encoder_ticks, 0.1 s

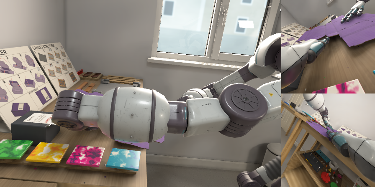R joints 59 45 -55 117 2 -33 50, 706 -37 765, 48 30 -82, 70 44 57, 37, tips 73 128 92, 37 178 118, 6 192 123. L joints 102 20 -50 28 98 -83 -86, 958 210 815, 1 -16 -99, -10 98 -16, 33, tips 73 -128 92, 37 -173 125, 6 -190 126. Torso joints 381. Base. Camera 798 866 1227, -2 -96 -28, -99 -1 10
2721,2561,1423,3381,2066,1670,2614,37,73,128,92,37,178,118,6,192,123,3207,2271,1484,2362,3165,1101,1070,33,73,-128,92,37,-173,125,6,-190,126,381,0,0,2048

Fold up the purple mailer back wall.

2824,2586,1354,3400,2245,1566,2573,34,75,127,92,37,177,120,6,186,131,3208,2269,1485,2356,3166,1099,1066,34,72,-128,92,37,-178,119,6,-190,125,381,0,0,2048
